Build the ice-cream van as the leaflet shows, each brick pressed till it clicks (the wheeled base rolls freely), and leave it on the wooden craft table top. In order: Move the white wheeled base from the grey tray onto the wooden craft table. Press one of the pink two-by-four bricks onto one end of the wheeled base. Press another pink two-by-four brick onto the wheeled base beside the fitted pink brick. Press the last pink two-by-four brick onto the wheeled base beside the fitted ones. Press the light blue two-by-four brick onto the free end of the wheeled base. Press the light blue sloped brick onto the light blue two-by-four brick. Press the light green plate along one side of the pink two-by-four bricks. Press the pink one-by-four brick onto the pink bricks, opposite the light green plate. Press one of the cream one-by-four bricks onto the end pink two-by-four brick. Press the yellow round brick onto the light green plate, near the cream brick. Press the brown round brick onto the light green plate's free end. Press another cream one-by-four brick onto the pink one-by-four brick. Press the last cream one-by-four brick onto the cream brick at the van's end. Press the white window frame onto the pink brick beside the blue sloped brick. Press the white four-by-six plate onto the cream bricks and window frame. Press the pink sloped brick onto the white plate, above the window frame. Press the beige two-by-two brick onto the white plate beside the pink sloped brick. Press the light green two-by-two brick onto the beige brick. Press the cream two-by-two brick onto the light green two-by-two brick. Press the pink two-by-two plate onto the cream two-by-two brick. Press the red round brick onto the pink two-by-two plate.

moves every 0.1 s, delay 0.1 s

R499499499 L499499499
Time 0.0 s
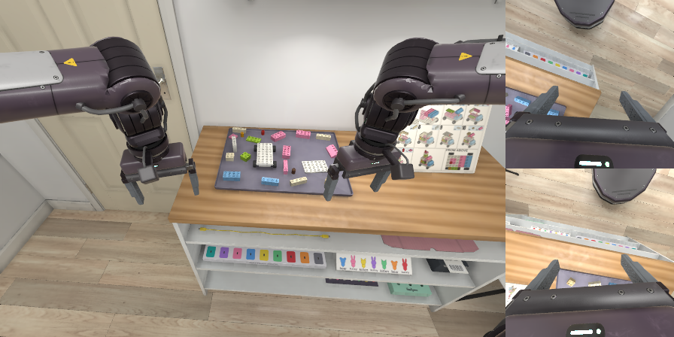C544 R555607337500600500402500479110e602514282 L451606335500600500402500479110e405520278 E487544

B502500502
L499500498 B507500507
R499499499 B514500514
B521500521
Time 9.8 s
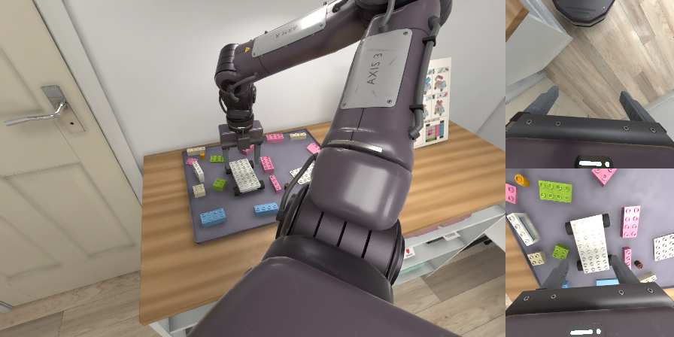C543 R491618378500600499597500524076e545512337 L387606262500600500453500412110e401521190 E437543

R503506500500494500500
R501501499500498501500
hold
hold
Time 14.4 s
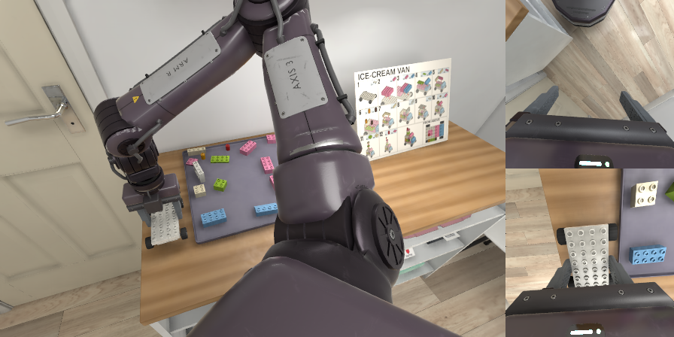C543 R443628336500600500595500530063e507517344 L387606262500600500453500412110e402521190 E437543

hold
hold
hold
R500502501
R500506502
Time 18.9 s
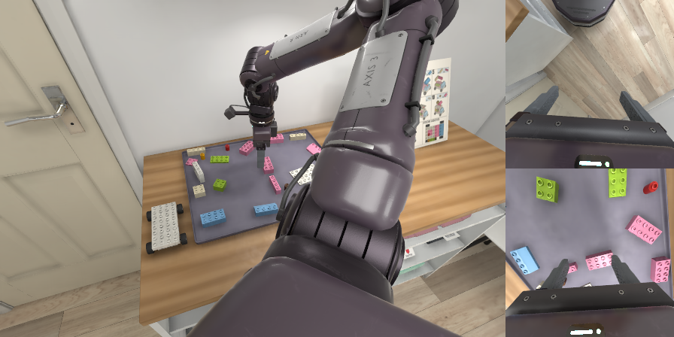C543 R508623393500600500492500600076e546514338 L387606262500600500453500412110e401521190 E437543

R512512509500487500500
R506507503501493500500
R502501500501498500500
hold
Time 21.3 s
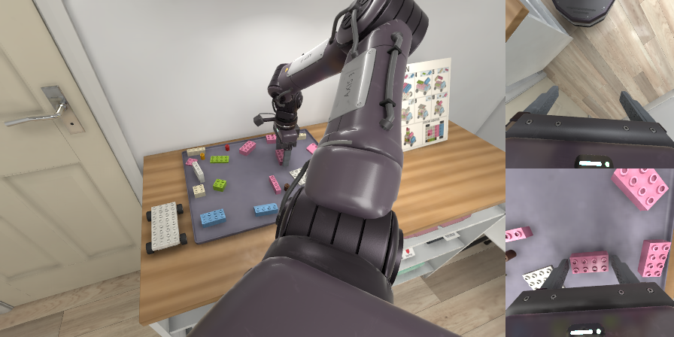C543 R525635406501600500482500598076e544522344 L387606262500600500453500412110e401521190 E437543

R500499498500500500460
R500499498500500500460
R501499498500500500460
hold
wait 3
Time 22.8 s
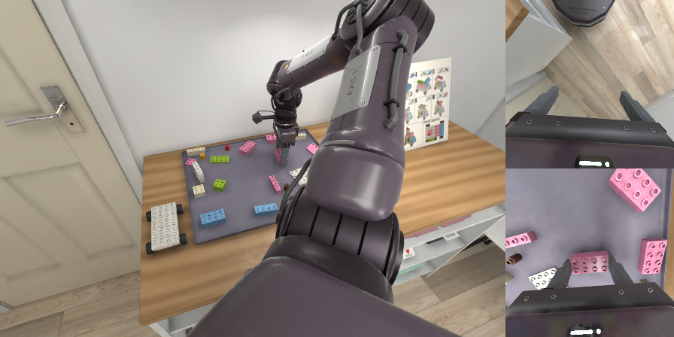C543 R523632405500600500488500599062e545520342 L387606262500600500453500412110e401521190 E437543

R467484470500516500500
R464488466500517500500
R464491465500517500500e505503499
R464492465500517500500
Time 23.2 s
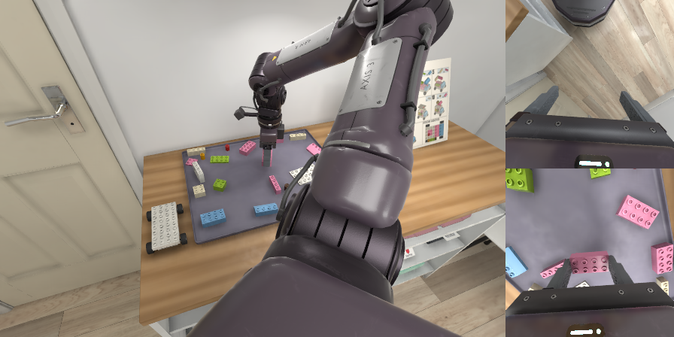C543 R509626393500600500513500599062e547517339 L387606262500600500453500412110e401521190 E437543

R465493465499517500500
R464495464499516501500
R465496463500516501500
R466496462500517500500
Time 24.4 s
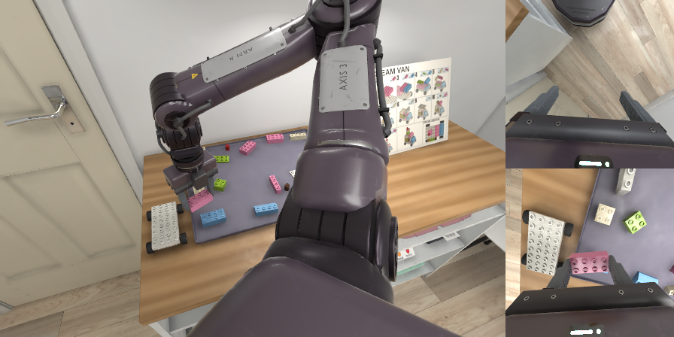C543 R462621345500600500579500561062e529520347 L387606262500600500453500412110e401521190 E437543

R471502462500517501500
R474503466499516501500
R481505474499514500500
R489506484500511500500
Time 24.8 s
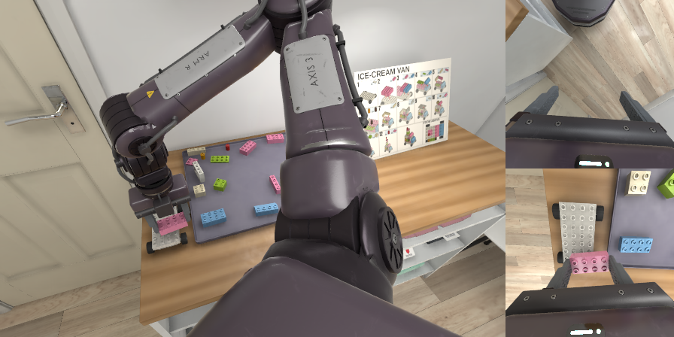C543 R449623329500600500592500540062e513516345 L387606262500600500453500412110e401521190 E437543

R495503492500506501500
hold
hold
hold
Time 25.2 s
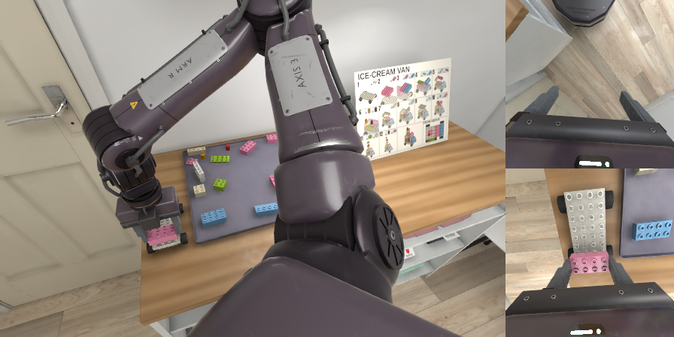C543 R445625325500600499595500530062e508517344 L387606262500600500453500412110e401521190 E437543

hold
hold
R501502500
R501504501
R501504500
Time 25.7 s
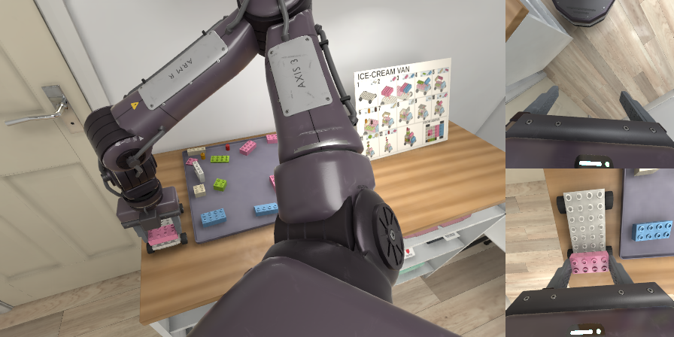C543 R446625325500600499595500530062e508517345 L387606262500600500453500412110e401521190 E437543

R500502499
R500502499
R501502499
R501502499
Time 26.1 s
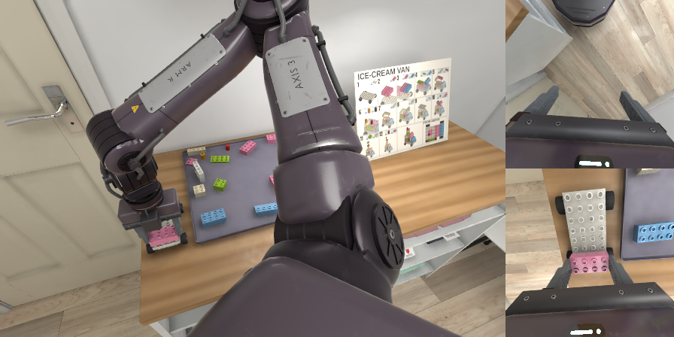C543 R446627325500600499595500530062e507518345 L387606262500600500453500412110e401521190 E437543

R501502499
R501505499
R502508498
R503512498
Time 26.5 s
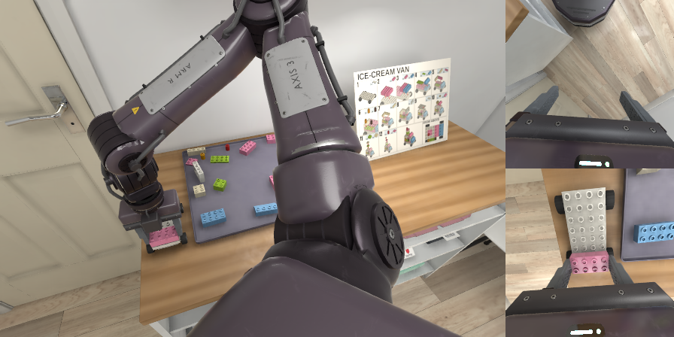C543 R445628325500600500595501530062e506518345 L387606262500600500453500412110e401521191 E437543

R503514499
R503512499
hold
R502507501
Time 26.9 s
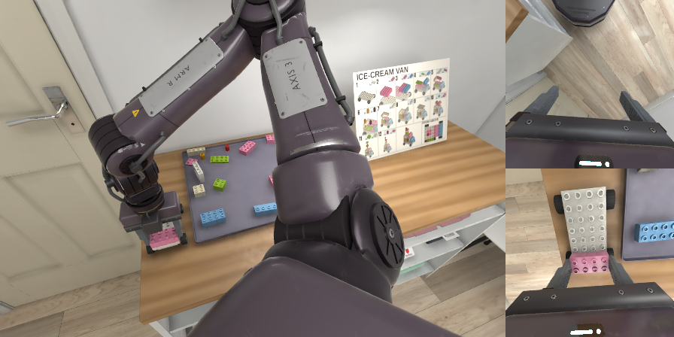C543 R445628325499600500595501530062e505518346 L387606263500600500453500412110e401521192 E437543

R501502501
R501501500
hold
hold
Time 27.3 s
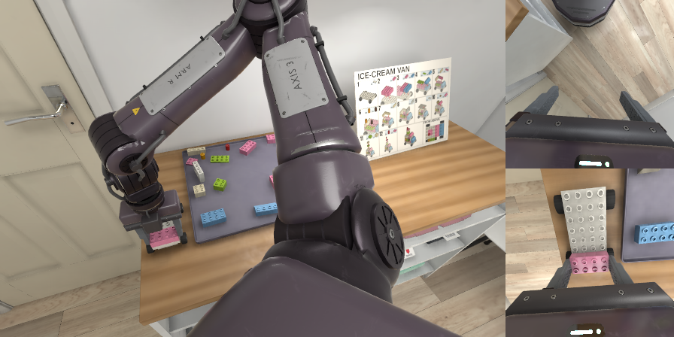C543 R445628325500600499595501530062e506518345 L387606262500600500453500412110e401521190 E437543

hold
hold
R501500500
hold
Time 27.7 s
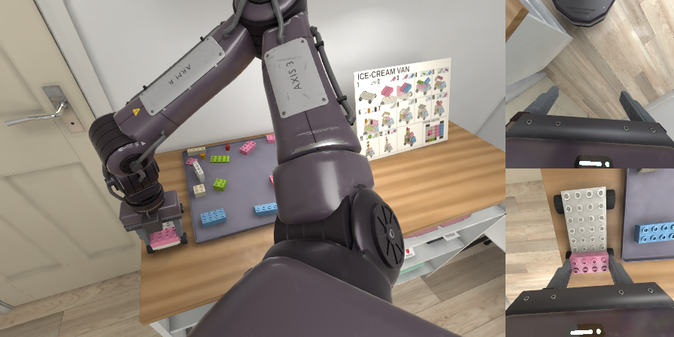C543 R446628325500600499595501530062e506518345 L387606262500600500453500412110e401521190 E437543

hold
hold
R501500499501500500511
hold
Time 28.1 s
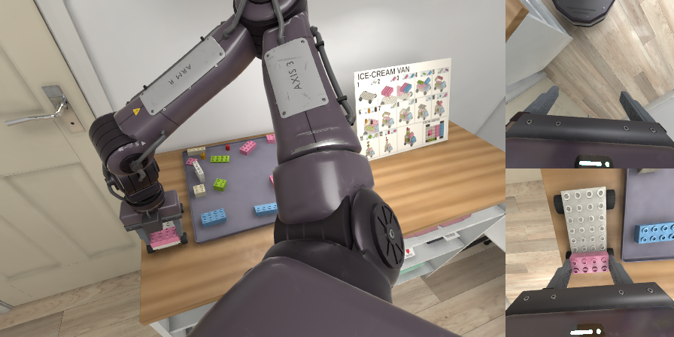C543 R446628325499600499595501530062e506518345 L387606262500600500453500412110e401521190 E437543

R501500499500500499500
hold
hold
hold
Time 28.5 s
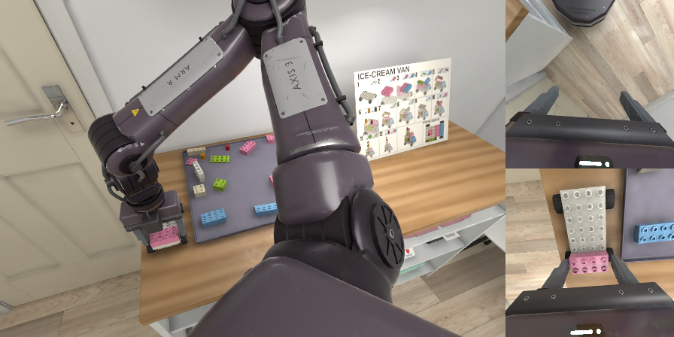C543 R446628325500600499595500530073e506518345 L387606262500600500453500412110e401521190 E437543

R501495499
R500486499
R502480502500498500500
R508479509500492500500
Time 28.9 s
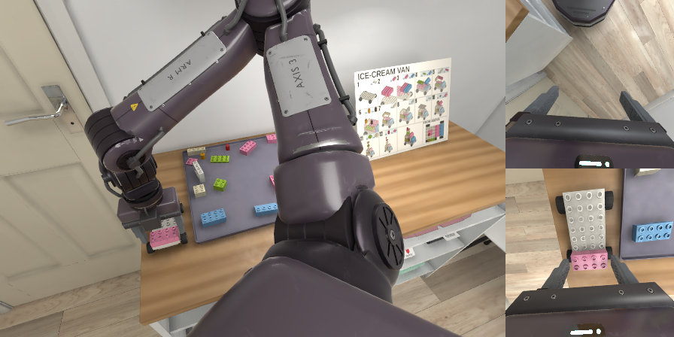C543 R446625325500600500595500530073e507517344 L387606262500600500453500412110e401521190 E437543

R513483516500486500503
R515488520500483500500
R516492522500481500500
R517494523501481500500
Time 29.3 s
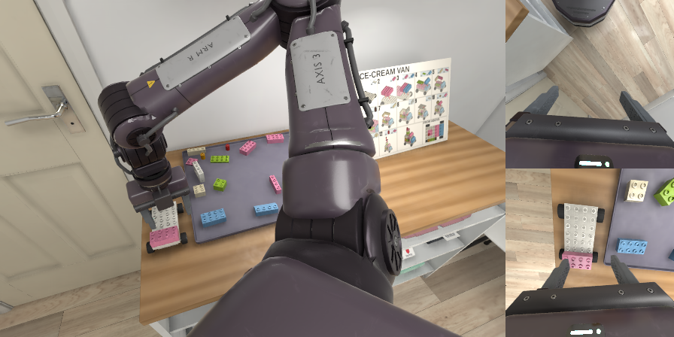C543 R452618334500600499584500554073e519515344 L387606262500600500453500412110e401521190 E437543

R517495523501482500500
R517496523500482500500e518505502
R517496523500481500500e517505502
R517497523501481500500e514503500
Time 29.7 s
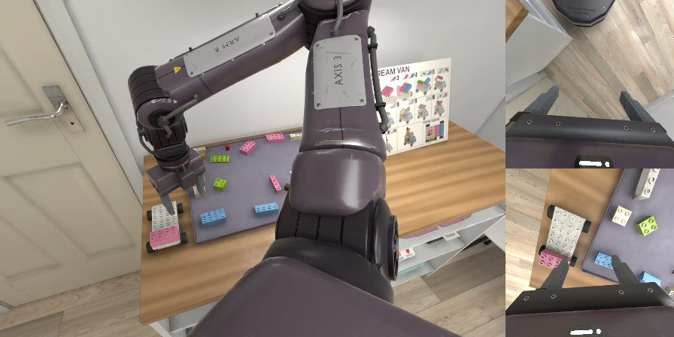C543 R459616344500600499569501573076e527516345 L387606262500600500453500412110e401521190 E437543

R517497523501481500500
R517497523500481500500
R517498522500482500500
R517498522501482499500
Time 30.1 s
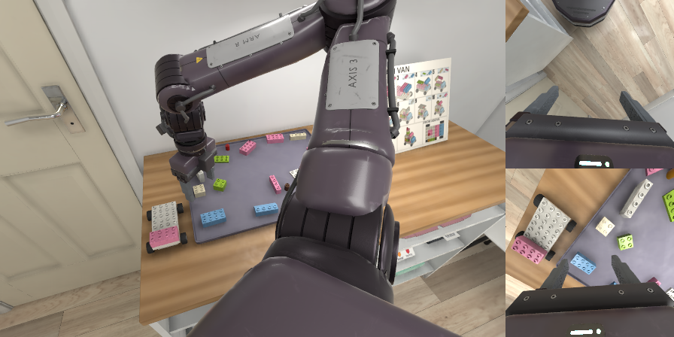C543 R466615354500600499545501590076e534518344 L387606262500600500453500412110e401521190 E437543

R517498523501481499500
R517498523501481500500
R518499523500481500500
R517499523500482500500
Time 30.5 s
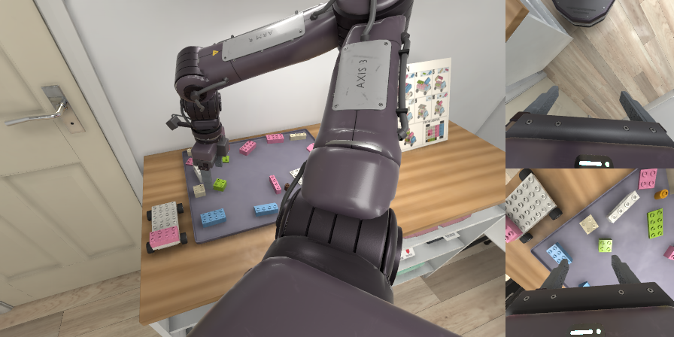C543 R473615365500600500517500599076e539517343 L387606262500600500453500412110e401521190 E437543

R517499523501482500500
R517499522501481500500
R517499522500481500500
R517499523500481500500
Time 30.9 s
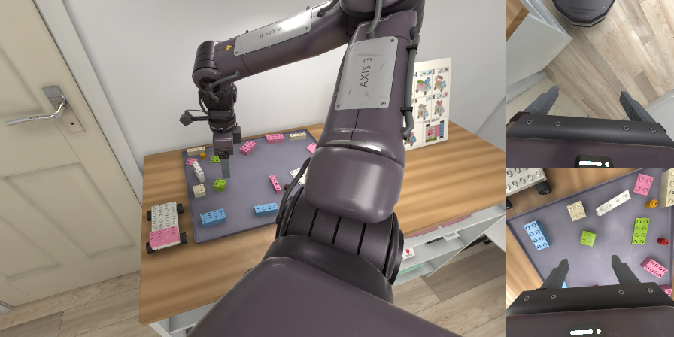C543 R481615376500600500488500599076e541516341 L387606262500600500453500412110e401521190 E437543

R517500523500482500500
R517500523501482500500
R518500523501481500500
R518500522500481500500
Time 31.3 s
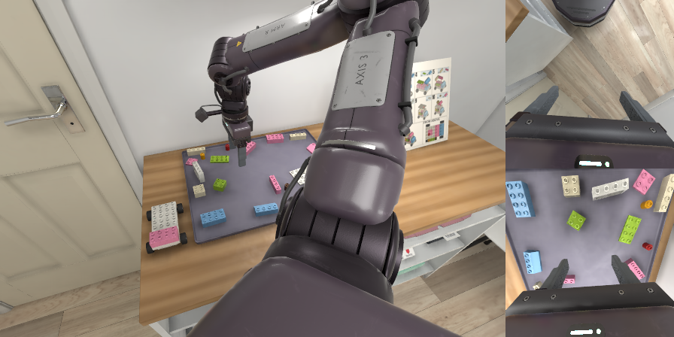C543 R488616387500600500461500592076e541514340 L387606262500600500453500412110e401521190 E437543

R517501522500482500500
R516501523501482500500
R517501523501481500500
R517501522500481500500
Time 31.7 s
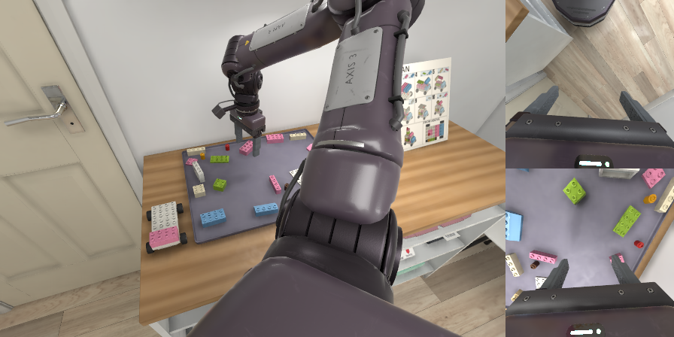C543 R496617397500600500436500577076e538513340 L387606262500600500453500412110e401521190 E437543

R517501522500482500500
R517501522501482500500e482499504
R517502522501481500500e477498503
R517502522501481500500e476501504
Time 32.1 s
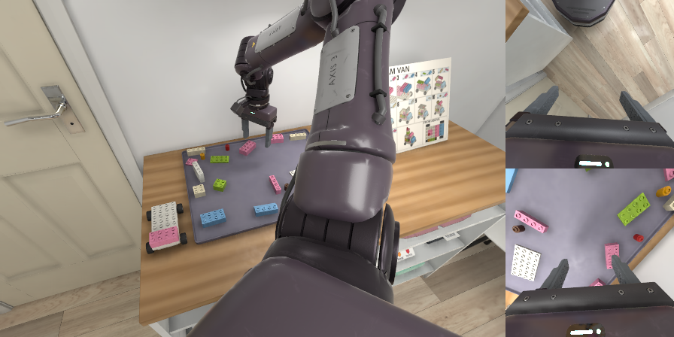C543 R504618409500600500415500552076e530512341 L387606262500600500453500412110e401521190 E437543

R517502522500482500500e479506506
R516503523500482500500e480509508
R516504523501482500500e480512509
R517504522501482500500e482516510
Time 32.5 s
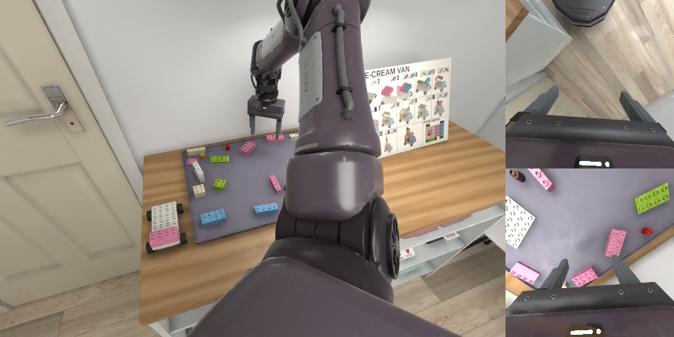C543 R512620420500600500403500526076e521515344 L387606262500600500453500412110e401521190 E437543

R516505521500482500500e487521512
R516507521500481501500e492526514
R515509520501482501500e496529514
R512511515501485500500e500528513
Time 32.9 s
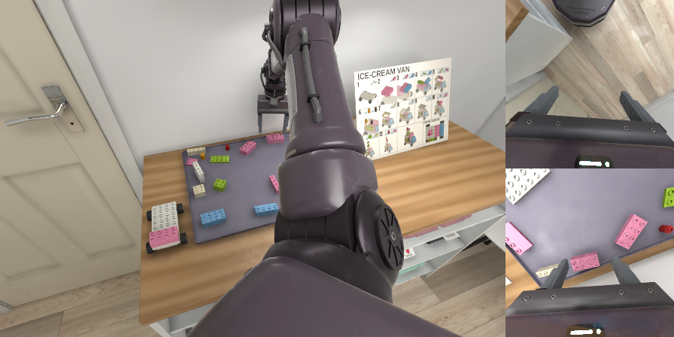C543 R518623429500600500400500501076e518522348 L387606262500600500453500412110e401521190 E437543

R508510510501489500500e501524510
R503505503
R501500499500499500500
hold
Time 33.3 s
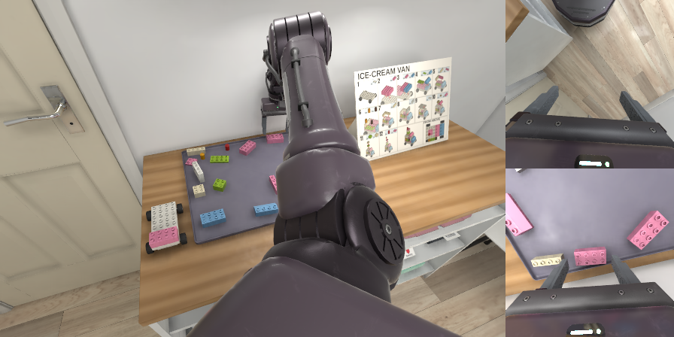C543 R521627432500600500401500488076e517531351 L387606262500600500453500412110e401521189 E437543

hold
R499495497500503501500
R498491496500506501500
R496491495499511500500
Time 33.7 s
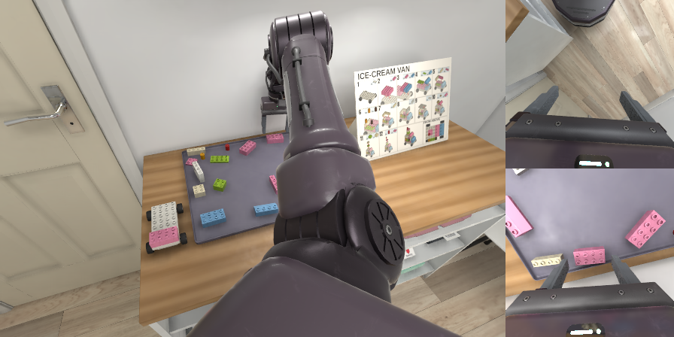C543 R521625432500600500400500491076e518530351 L387606262500600500453500412110e401521189 E437543

R495493495499516499500
R494495495499517500500e495502500
R494496494499517500500
R495497494499517500500
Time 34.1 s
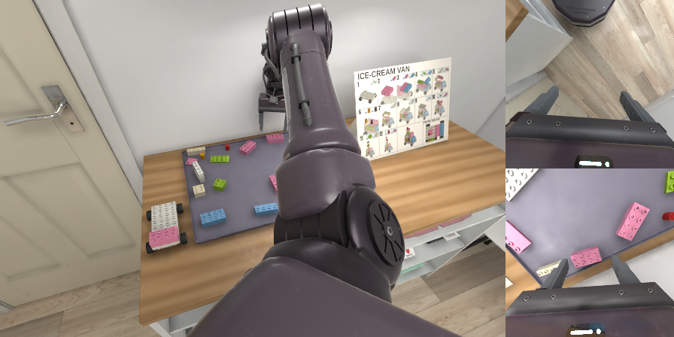C543 R518623430500600498402501518076e516528351 L387606262500600500453500412110e401521190 E437543

R494497494499517501500
R494497494498517501500
R493497494498517501500
R493498494499517501500
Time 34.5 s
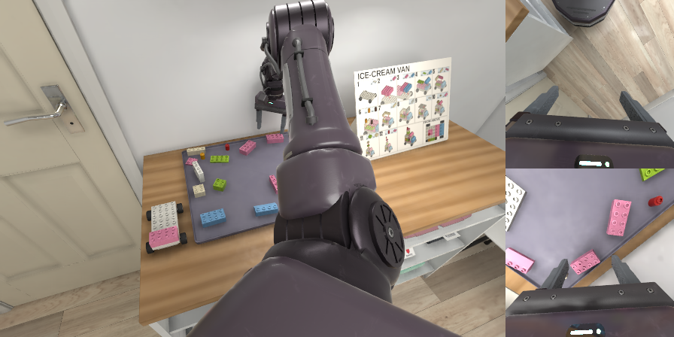C543 R515622429498600496408500540076e517526350 L387606262500600500453500412110e401521190 E437543

R493498494499517500500
R494498494499517500500
R494498494499517501500
R493498495500517501500
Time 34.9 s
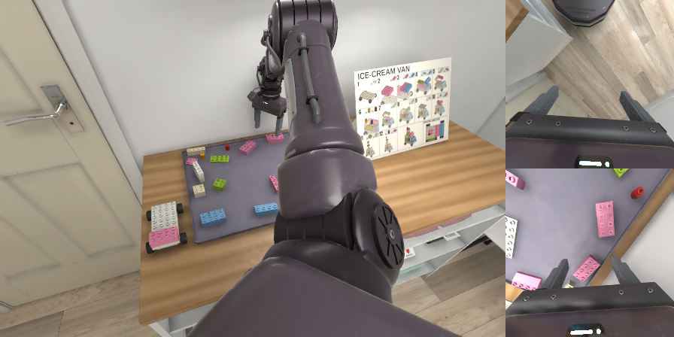C543 R512622427496600495422501563076e517525349 L387606262500600500453500412110e401521190 E437543

R493499495500517501500
R493499494499517501500
R494499494499517501500
R494499495499517501500
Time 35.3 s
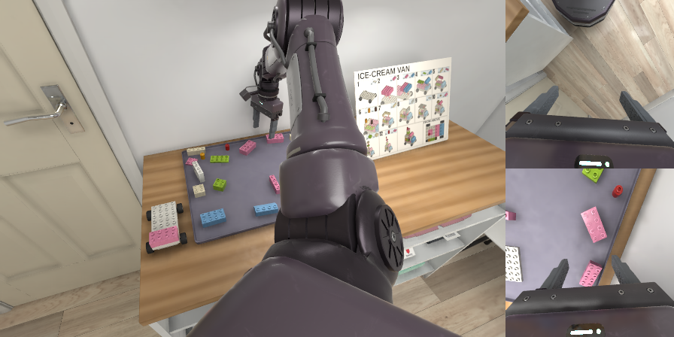C543 R509622425494600495442500581076e519523348 L387606262500600500453500412110e401521190 E437543

R494498495499517502500
R493499495500517502500
R494500494500517501500
R494499495500517501500
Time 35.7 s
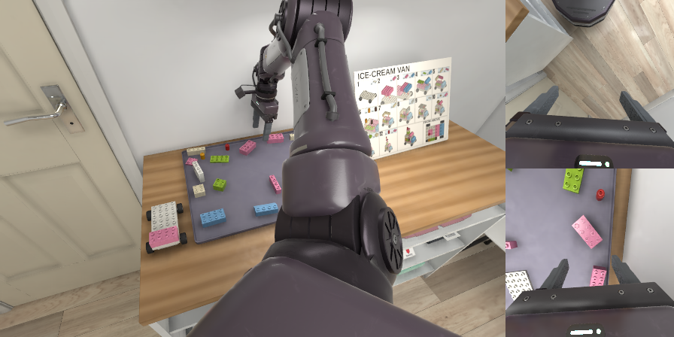C543 R505622423490599497469500595076e521521347 L387606262500600500453500412110e401521190 E437543

R493499495500517501500e507501501
R493499495500517501500e508501501
R494500495500517502500e506501500
R494500495500517502500
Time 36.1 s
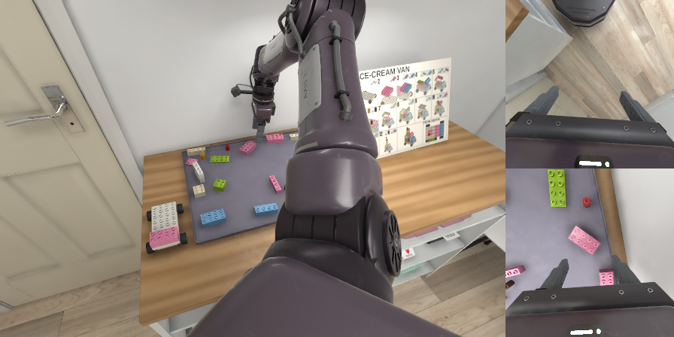C543 R502623422488599499492500600076e524520347 L387606262500600500453500412110e401521190 E437543

R494500495500517501500
R494499495500517501500
R494501495500517501500
R493501496501517502500
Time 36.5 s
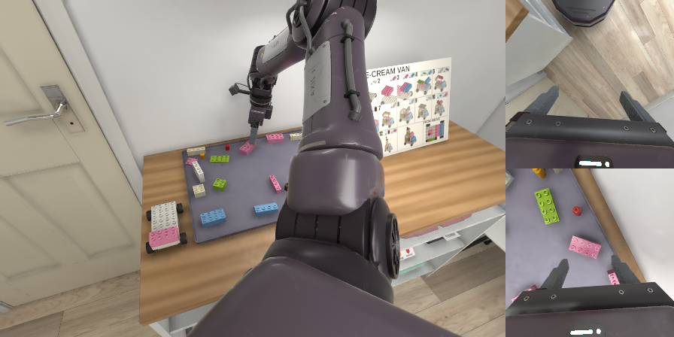C543 R500623421486599502519500598076e527519346 L387606262500600500453500412110e401521190 E437543

R494501495501517502500
R495501496501517501500
R495502496500516501500
R495504496500514501500
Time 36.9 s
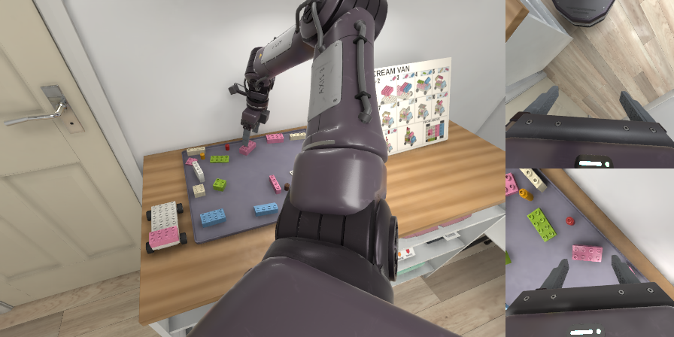C543 R496624419485599508546500589076e531520346 L387606262500600500453500412110e401521190 E437543

R497505496501511501500
hold
R500499498500501500500
hold
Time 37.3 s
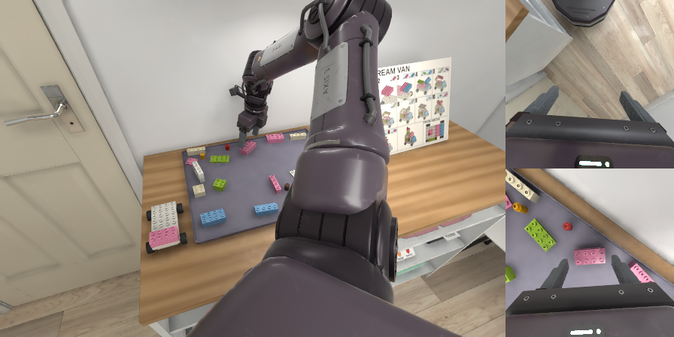C543 R495626419485598510555500583076e532520346 L387606262500600500453500412110e401521190 E437543

hold
R500504499
R500509500
R500514500
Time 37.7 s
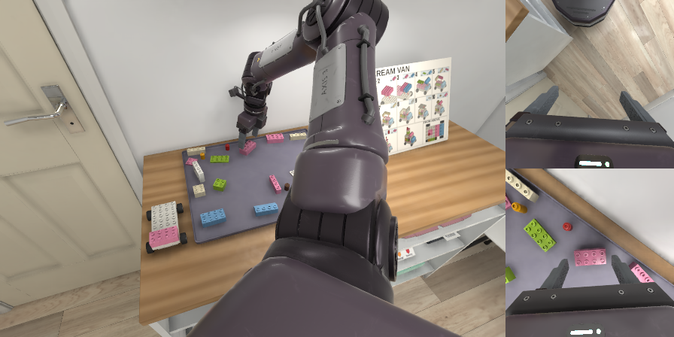C543 R495628419485598509555500584076e532521347 L387606262500600500453500412110e401521190 E437543

R500516499
R501512498
R501506499
R500502498
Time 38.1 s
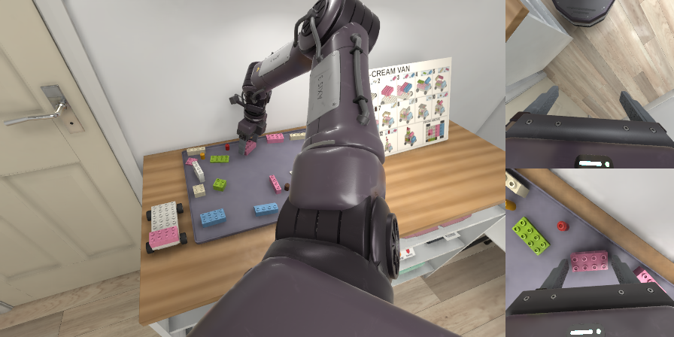C543 R495634419485598509555500584076e531525348 L387606262500600500453500412110e401521190 E437543

R500500498
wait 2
R501499498500500500460
R501499498500500500460
R501499498500500500460
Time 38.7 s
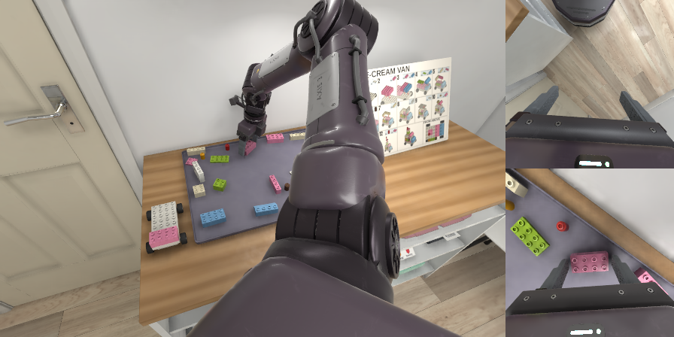C543 R495635419485598509555500584076e531525349 L387606262500600500453500412110e401521190 E437543

hold
R501498499501500500460
R501498499501500500490
R500497498500501500490
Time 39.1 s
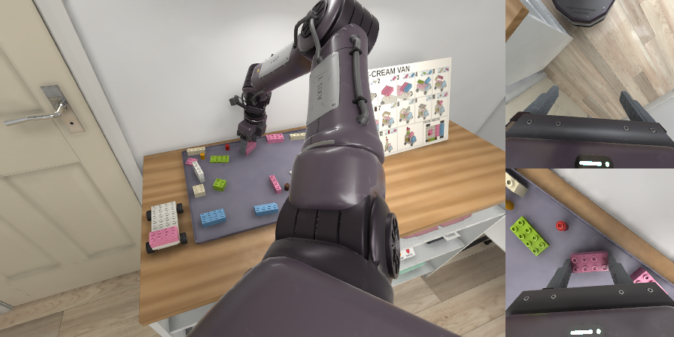C543 R495635419485598510555500584062e531525349 L387606262500600500453500412110e401521190 E437543

R499490496500502500490
R496482492500504500500
R490477481500506500500
R484477469500508500500
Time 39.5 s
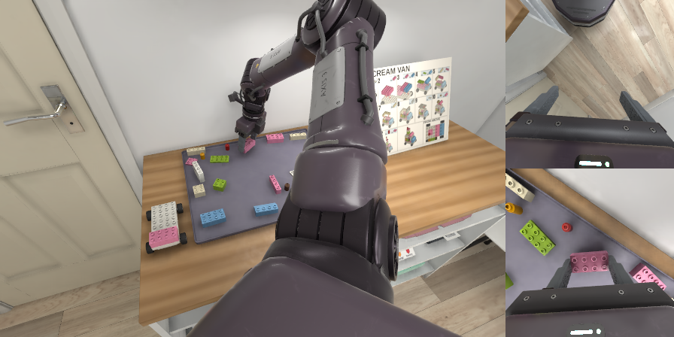C543 R493630417486598510559500581062e532523347 L387606262500600500453500412110e401521190 E437543

R479480461500509500500
R477484458500508500500
R476487457500508500500
R475490457500509500500
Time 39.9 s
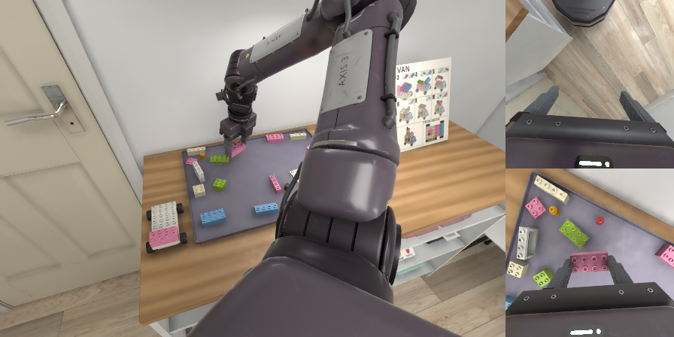C543 R484622400487598513569500573062e536514342 L387606262500600500453500412110e401521190 E437543

R475492456499509500500
R476492456499508500500
R476493456500508500500
R475495455500509500500
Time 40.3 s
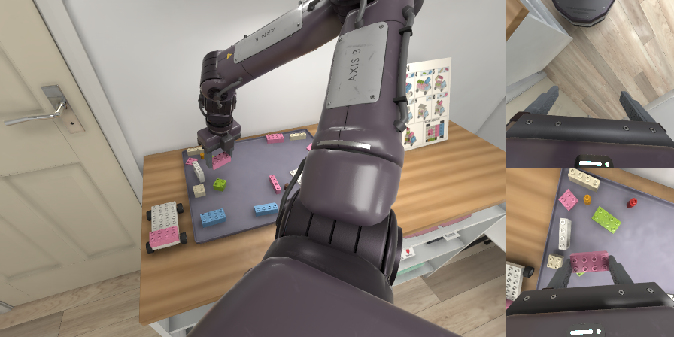C543 R472618381489598514578500563062e537511339 L387606262500600500453500412110e401521190 E437543

R475496455500509501500
R475497456500508501500
R475498456499508500500
R475498455499509500500
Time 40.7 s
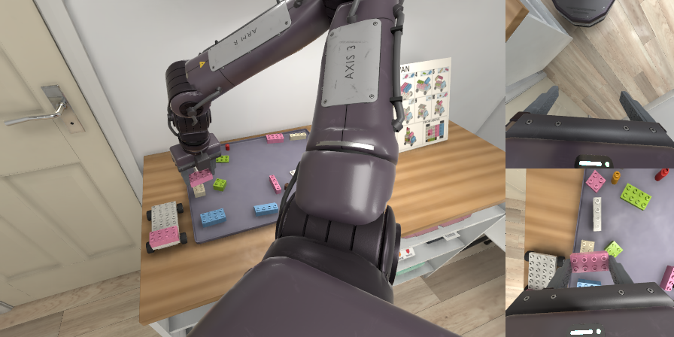C543 R461617362491598516586500552062e532509339 L387606262500600500453500412110e401521190 E437543

R475499455500509500500e471503506
R476501456500509500500e470511510
R477502459499509500500e468514510
R479503463500508501500e467512506
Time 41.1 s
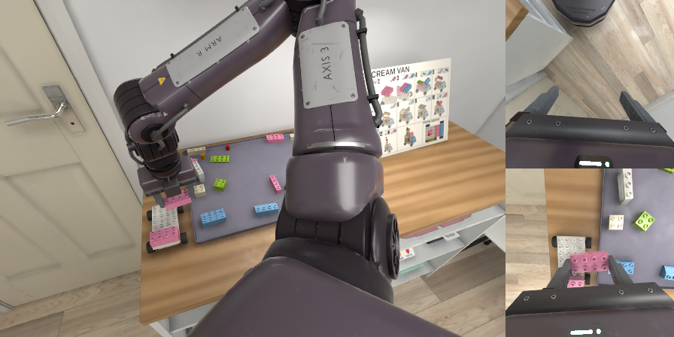C543 R449618343494598517592499539062e519510341 L387606262500600500453500412110e401521190 E437543

R485505472500507501500e472510503
R491505481500505500500e479507501
R496503491500503500500e488503500
R499500497
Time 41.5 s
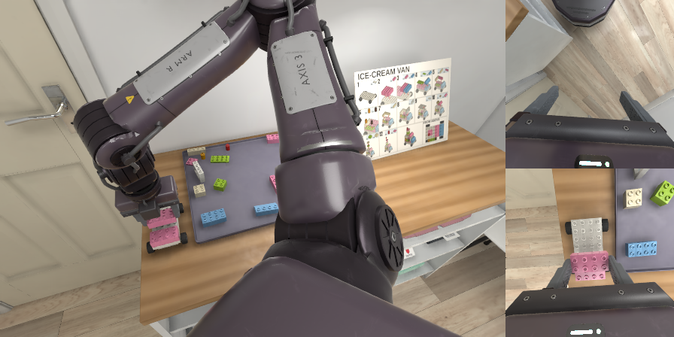C543 R443620333495598517595499530062e508515343 L387606262500600500453500412110e402521190 E437543

hold
hold
hold
hold
R500504500
